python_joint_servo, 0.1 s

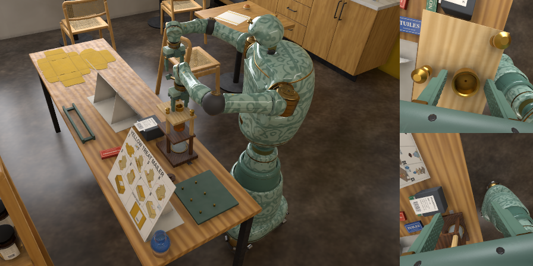R joints 99 57 -80 102 -131 127 66, 469 -306 348, 0 0 -100, -91 -42 0, 79. L joints 104 13 -96 91 125 -94 41, 468 -10 297, 5 -11 -99, -90 -43 0, 62. Torso joints 360. Base. Camera 599 1345 1292, -13 -75 -65, -99 14 4
right.servo_j([1.726, 0.994, -1.394, 1.781, -2.288, 2.222, 1.149])
right.gripper.move(0.079)
left.servo_j([1.822, 0.235, -1.683, 1.592, 2.184, -1.647, 0.712])
left.gripper.move(0.062)
torso.move(0.360)
base.move(0.000, 0.000, 0.000)

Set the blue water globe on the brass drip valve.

right.servo_j([1.725, 0.995, -1.394, 1.781, -2.287, 2.222, 1.148])
left.servo_j([1.849, 0.202, -1.699, 1.548, 2.246, -1.698, 0.717])
